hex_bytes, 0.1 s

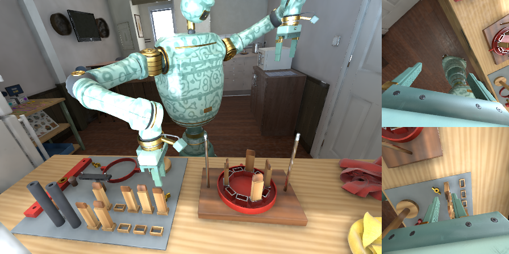R -127 370 388, 0 100 0, -12 0 -99, 30. L 416 116 827, 0 100 0, -81 0 -59, 110. Base. Camera 543, -4 47 88, 100 9 0

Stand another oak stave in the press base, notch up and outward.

7CC80482D8037FC812BA7800800800800800800000800800800
